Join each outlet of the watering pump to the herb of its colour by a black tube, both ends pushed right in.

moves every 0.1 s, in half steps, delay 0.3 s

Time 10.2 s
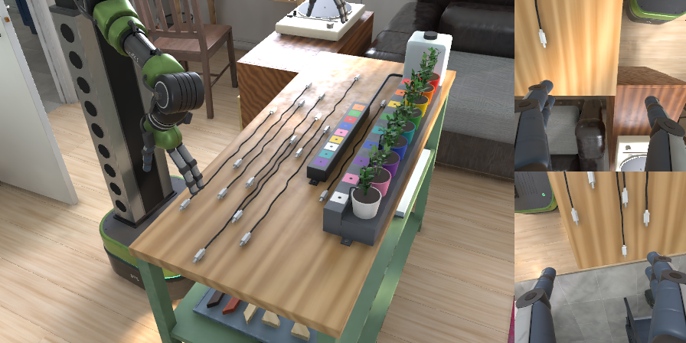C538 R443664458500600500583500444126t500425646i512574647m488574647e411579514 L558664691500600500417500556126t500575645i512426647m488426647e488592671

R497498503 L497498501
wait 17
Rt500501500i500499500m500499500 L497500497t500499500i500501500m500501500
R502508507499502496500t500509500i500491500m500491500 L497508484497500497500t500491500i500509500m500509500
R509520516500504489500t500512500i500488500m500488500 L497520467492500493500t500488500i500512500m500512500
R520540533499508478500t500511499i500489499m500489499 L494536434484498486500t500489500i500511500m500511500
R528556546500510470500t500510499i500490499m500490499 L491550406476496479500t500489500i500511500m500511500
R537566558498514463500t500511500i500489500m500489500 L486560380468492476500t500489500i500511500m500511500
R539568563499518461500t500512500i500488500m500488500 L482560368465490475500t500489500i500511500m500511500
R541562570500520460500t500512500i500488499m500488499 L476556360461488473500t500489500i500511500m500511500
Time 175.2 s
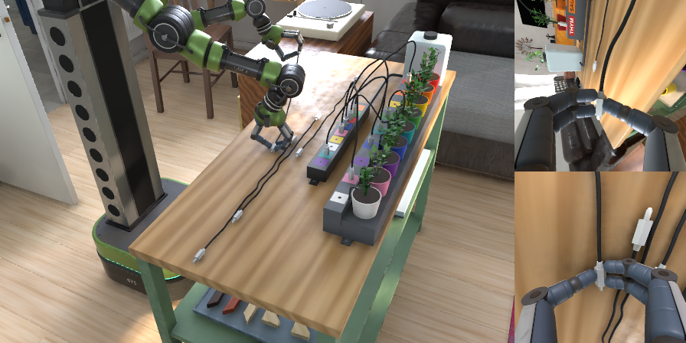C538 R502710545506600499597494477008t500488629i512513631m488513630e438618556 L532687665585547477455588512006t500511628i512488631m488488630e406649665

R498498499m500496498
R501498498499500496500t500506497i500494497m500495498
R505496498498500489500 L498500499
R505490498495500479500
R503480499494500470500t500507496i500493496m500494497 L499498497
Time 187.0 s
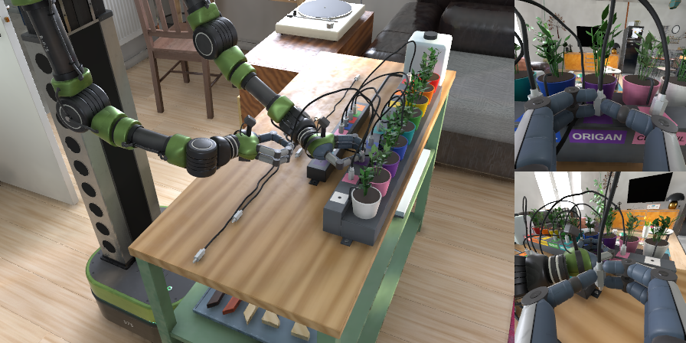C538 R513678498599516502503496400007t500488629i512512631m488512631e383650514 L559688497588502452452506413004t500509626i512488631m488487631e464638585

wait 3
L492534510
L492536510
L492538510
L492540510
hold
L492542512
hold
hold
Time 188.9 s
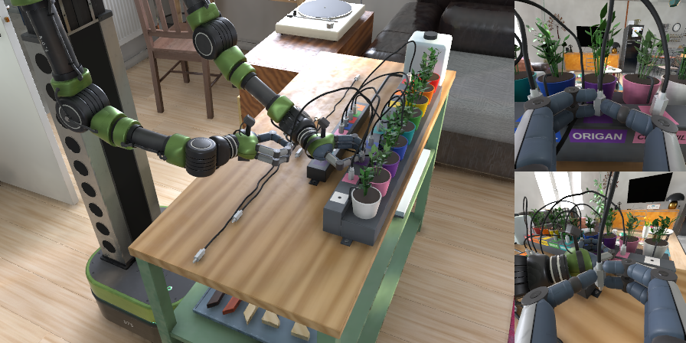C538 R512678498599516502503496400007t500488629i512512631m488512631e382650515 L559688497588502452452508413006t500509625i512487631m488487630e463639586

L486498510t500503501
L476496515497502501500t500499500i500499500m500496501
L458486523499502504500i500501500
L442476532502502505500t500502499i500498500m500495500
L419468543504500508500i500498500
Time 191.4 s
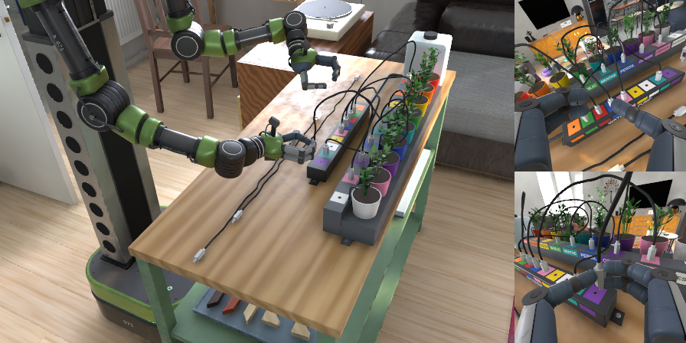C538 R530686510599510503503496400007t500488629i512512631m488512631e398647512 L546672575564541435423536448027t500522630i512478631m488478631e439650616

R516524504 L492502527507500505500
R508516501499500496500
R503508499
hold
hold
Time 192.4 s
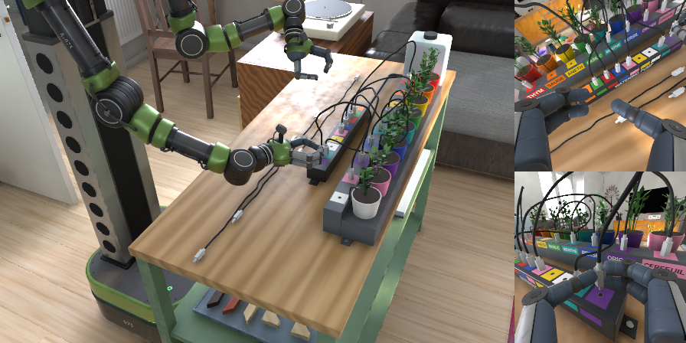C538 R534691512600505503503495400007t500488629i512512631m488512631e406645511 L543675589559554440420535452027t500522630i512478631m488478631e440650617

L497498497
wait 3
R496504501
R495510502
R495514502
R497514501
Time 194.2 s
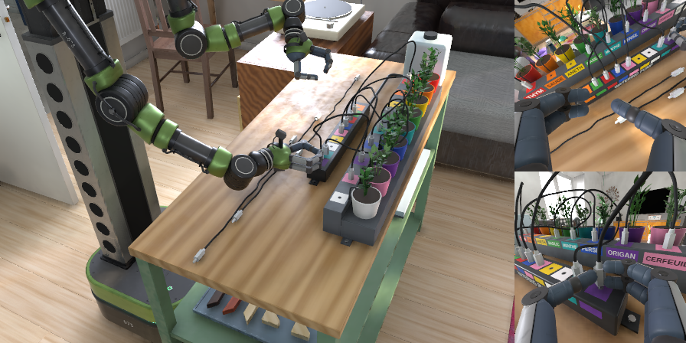C538 R534695512600504503503496400007t500488629i512512630m488512631e409643510 L543675589559554440420535452027t500522630i512478631m488478631e440650617

Rt500510495i500490494m500491494
R496506501501502504500t500516489i500485490m500486491
Rt500520485i500481488m500482488
R496508501502502507500i500481487
R496512501t500517488m500481486
R493518502t500517489i500480486
R491524501
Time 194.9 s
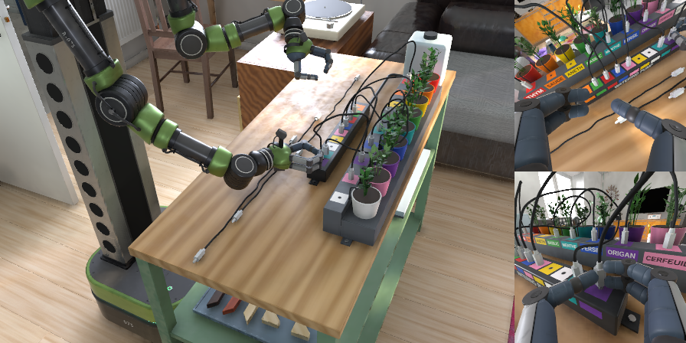C538 R534695512600505502502496400005t500490627i512512631m488512631e409644510 L543675589559554440420535452027t500522630i512478631m488478631e440650617

R491528501
R489534500
R489536500t500518486i500482489m500482488
R489538500501500504500
R489534500
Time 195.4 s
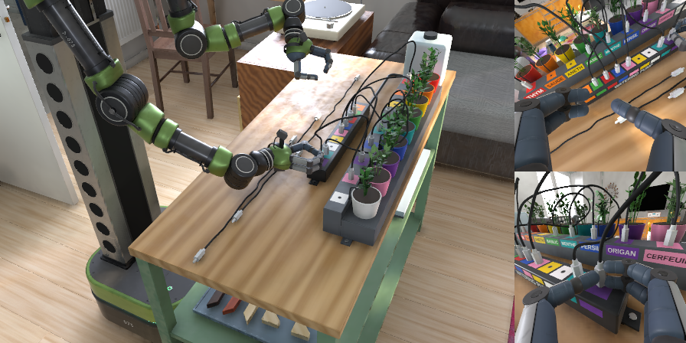C538 R534696512600506502502496400004t500491627i512512631m488512631e410643510 L543674589559554440420535452027t500522630i512478631m488478631e440650617

hold
hold
hold
R492516499501500503500t500514490i500485492m500486491
R496502499500500500500t500505497i500495498m500495498
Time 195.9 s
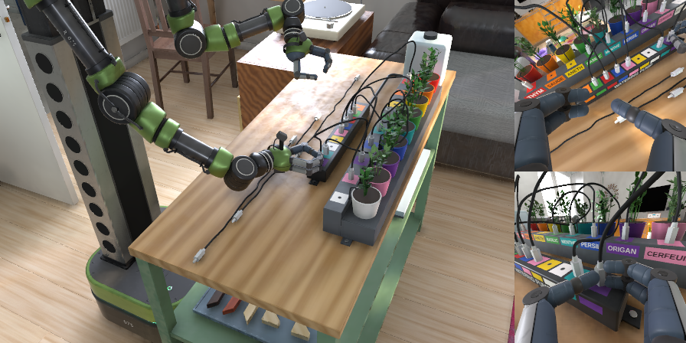C538 R534697512600506502502495400005t500491627i512513631m488512631e412642509 L543674589559554440420535452027t500522630i512478631m488478631e440650617

R499500497t500499500i500501500m500501500
Rt500498500i500502500m500502500
Rt500497500i500503500m500504500
R494500498t500496500i500504500m500505500
R487498500t500493502i500505500m500508500
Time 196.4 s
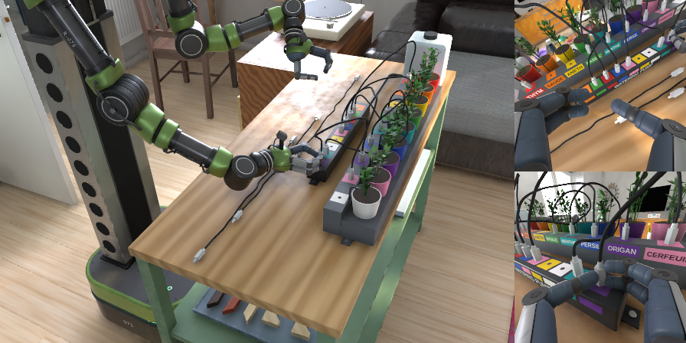C538 R534697512600506502502494400007t500489627i512514631m488512631e410643510 L543675589559554440420535452027t500522630i512478631m488478631e440650617

R477496498t500492502i500503499m500508500
R462484499501498503500t500496502m500507500
R447470500502498505500t500495502i500503500m500508500
R437446505502496513500t500497501i500503500m500505500
R428428504500496519500m500501500
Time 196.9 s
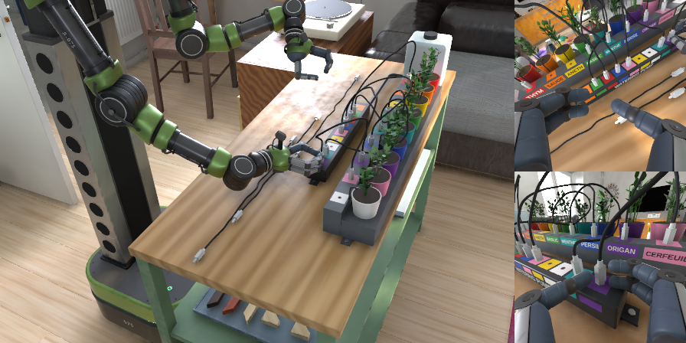C538 R531696512600507502503495400022t500480629i512519630m488521631e406645510 L543675589559554440420535452027t500522630i512478631m488478631e440650617

R425416494497498526500m500498500
R423414479494500530500m500497500
R418426449488504528500
R414440425480504525500
R410458406474504525500
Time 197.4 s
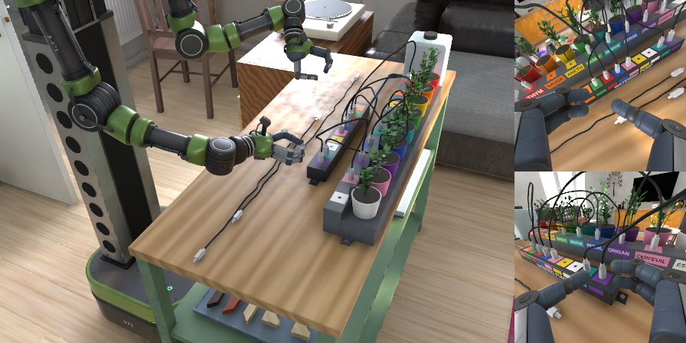C538 R519684512598520504505494400027t500478630i512521631m488523631e385650515 L543675589559554440420535452027t500522630i512478631m488478631e440650617

R407470399472504526500
R401480397473506528500
R396486399475508529500
R396490405477512530500
R400492413479512529500
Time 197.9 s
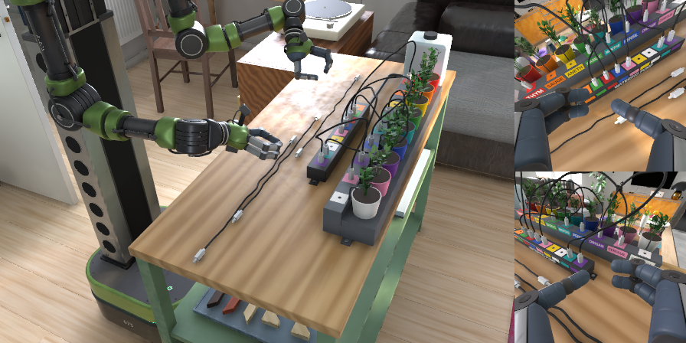C538 R502676494593537497505480402027t500478630i512521631m488522631e374650519 L543675589559554440420535452027t500522630i512478631m488478631e440650617

R417494430483512524500
R435496449487510519500
R461498471
hold
hold
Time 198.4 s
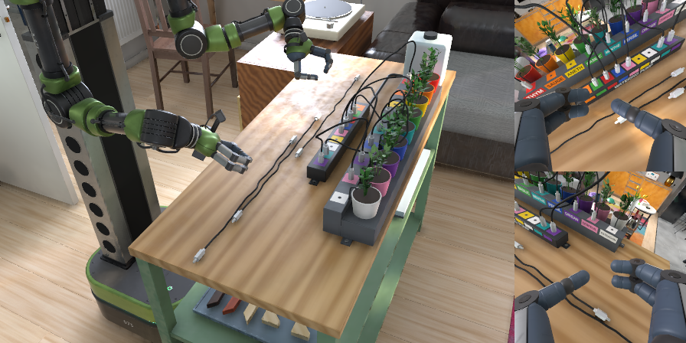C538 R483675477584552484503466406027t500478630i512521631m488522631e370650522 L543675589559554440420535452027t500522630i512478631m488478631e440650617

R496500499
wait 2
B497498500
B486491500
R496498499500500500500 B472483500
B461475499
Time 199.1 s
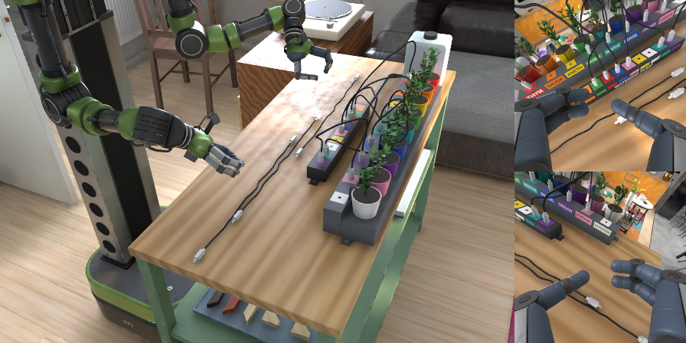C538 R482675476583553483502465406027t500478630i512521631m488522631e369650523 L543675589559554440420535452027t500522630i512478631m488478631e439650617

B456472499
B457472499
B464477500
B476485500
hold
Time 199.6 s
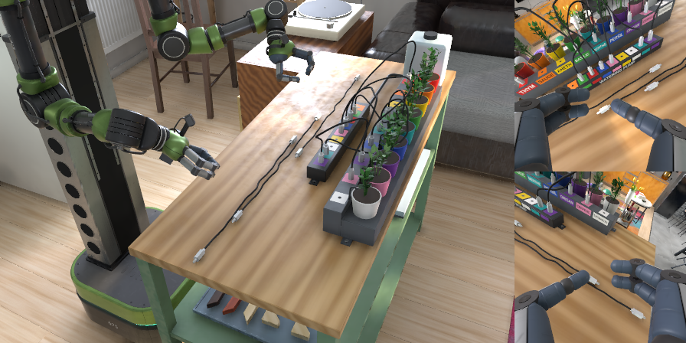C538 R457674474583553482502465406027t500478630i512521631m488522631e346650522 L519674587559553440420535452027t500522630i512478631m488478631e416650615

hold
hold
hold
hold
hold
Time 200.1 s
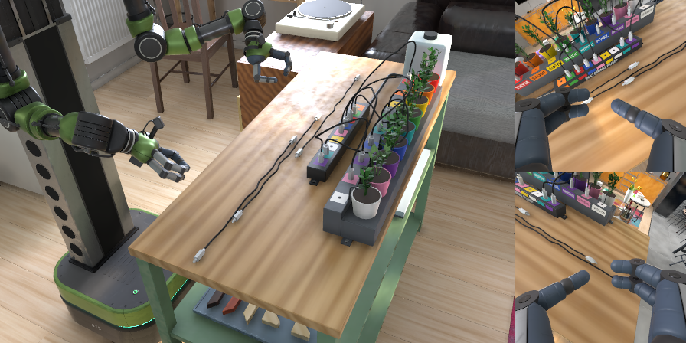C538 R451675474583553482502465406027t500478630i512521631m488522631e339650521 L513675587559554440420535452027t500522630i512478631m488478631e410650615

hold
hold
hold
hold
hold
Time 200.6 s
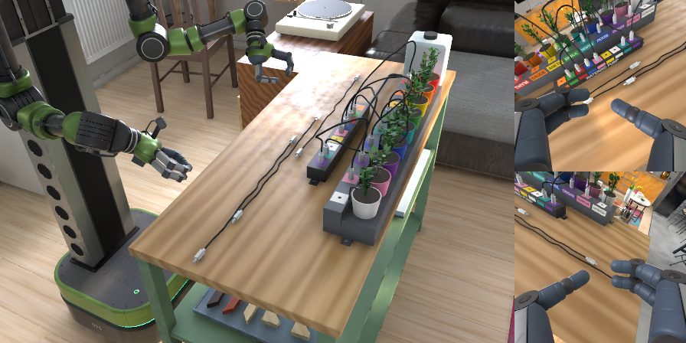C538 R451675474583553482502465406027t500478630i512521631m488522631e339650521 L513674587559554440420535452027t500522630i512478631m488478631e410650615

hold
hold
R498500499 L497498497
R502508494494496504500 L498504482506506500500
R507520486488492509500 L496512463513512500500
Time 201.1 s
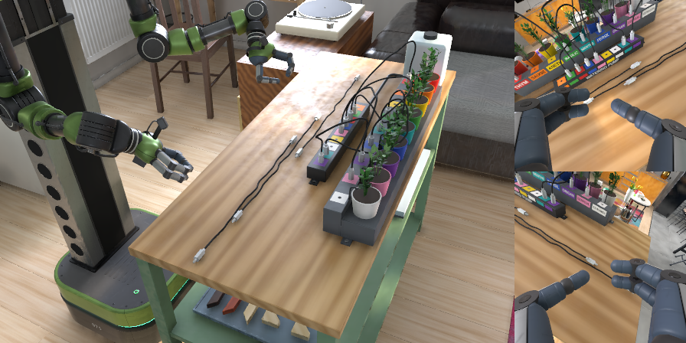C538 R451675474583553482502465406027t500478630i512521631m488522631e339650521 L513675587559554440419535452027t500522630i512478631m488478631e410650615

R513536471479484518500 L492520427524524498500
R516552457469478527500 L485530395533532497500
R518560445463472533500 L477532369541540493500
R516562438459470538500 L469532355544544490500
R515558435460468541500 L462526350545548486500
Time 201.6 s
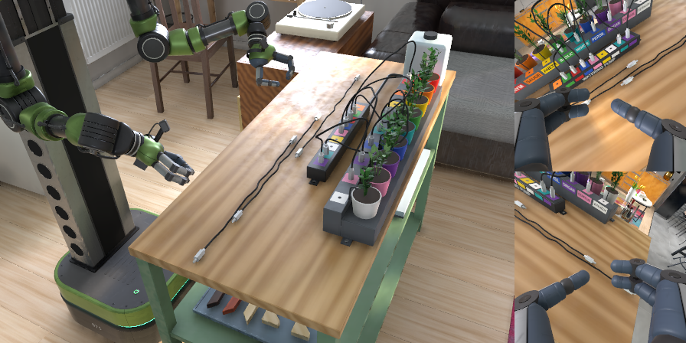C538 R453678471581557483509459409027t500478630i512521631m488522631e344650517 L513677580555558440416539461027t500522630i512478631m488478631e412649614

R511550434461466543500 L454522350546548485500
R509542433464466547500 L447516351545548480500
R505534434466468547500 L438510352544546478500
R502524435468470548500 L431502354539546474500
R500516436472470547500 L426496357537546473500
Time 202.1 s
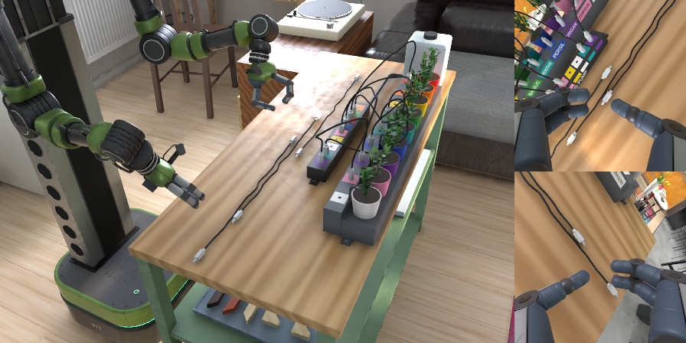C538 R456691459568571481540443428027t500478630i512521631m488522631e357649507 L507683552542573445414550501027t500522630i512478631m488478631e417648606

R498510440475472546500 L425492367532542471500
R497510448482476544500 L427488383529538472500
R497520461490482539500 L440488413521528478500
R499530474499488533500 L457490442512520485500
R498534487504494525500 L477494470
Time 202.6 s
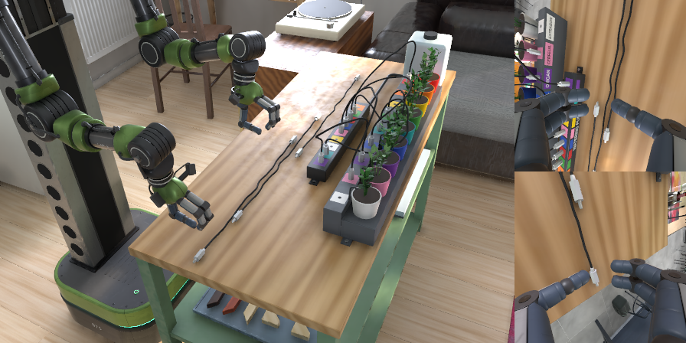C538 R456696446548585478570448451027t500478630i512521631m488522631e372644498 L494684523540579454430559540027t500522630i512478631m488478631e418646595

R499532497505498517500 L490496488
R497520501503500510500
hold
L499498502500500500500
hold
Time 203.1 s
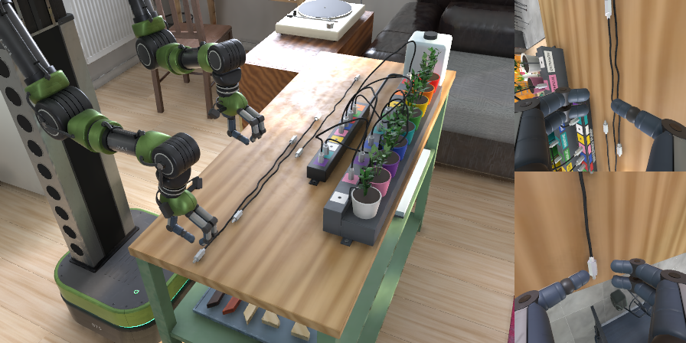C538 R456702441532593480582462457027t500478630i512521631m488522631e380640493 L487683513542579455440561552027t500522630i512478631m488478631e418646592

hold
hold
hold
R501500503 L501500504
hold
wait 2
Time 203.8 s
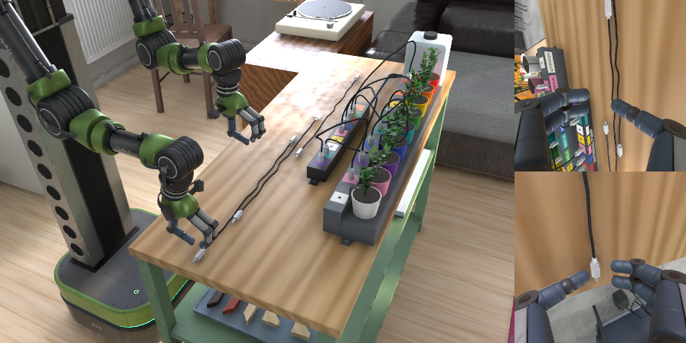C538 R456703441531593480582463457027t500478630i512521631m488522631e381640493 L488683513541579455440561552027t500522630i512478631m488478631e418646592

hold
R497510497509500512500
R496520494517500523500
R496528492523502532500
R496528492522502533500
R498524495519502530500
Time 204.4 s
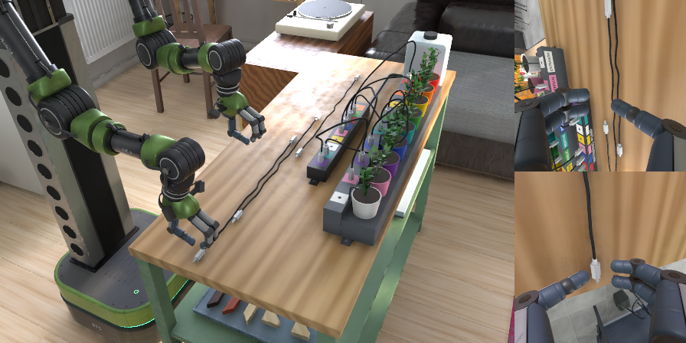C538 R456704441527595483584469456027t500478630i512521631m488522631e384638490 L488683514541579455440561552027t500522630i512478631m488478631e418646592

R497518497517500525500t500504500i500496500m500496500
R497510501513500517500t500505500i500495500m500495500 L497498503
R497506503t500505500i500495500m500495500
Rt500505500i500495500m500495500
R497500503501500503500t500505500i500495500m500495500
